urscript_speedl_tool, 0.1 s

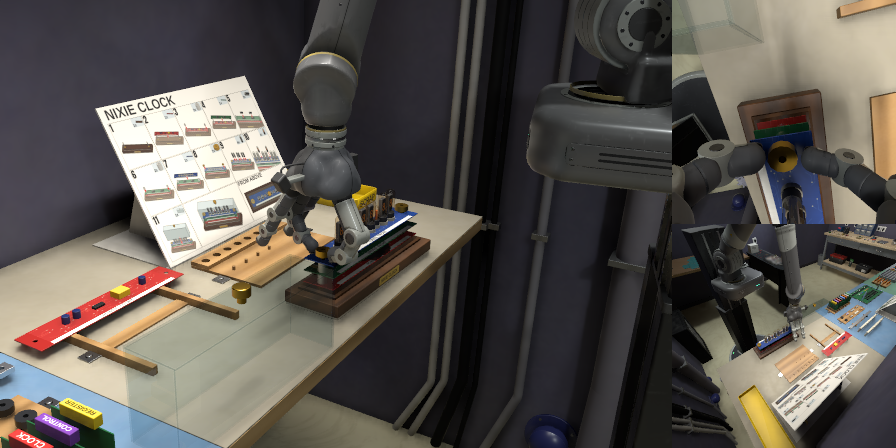R -7 451 1024, 0 100 0, -70 0 71, 29, tips 0 -28 157, 30 110 169, 0 24 160, -30 111 168. Base. Camera 541, 1 36 93, 100 -3 0

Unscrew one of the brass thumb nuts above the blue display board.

speedl(in_tool([-0.006, 0.001, -0.001, -0.04, -0.02, 1.96]), a=5)
rq_move(226)
set_thumb([0.000, 0.000, 0.000])
set_index([0.000, 0.000, 0.000])
set_middle([0.000, 0.000, 0.000])
set_ring([0.000, 0.000, 0.000])
set_base([0.000, 0.000, 0.00])
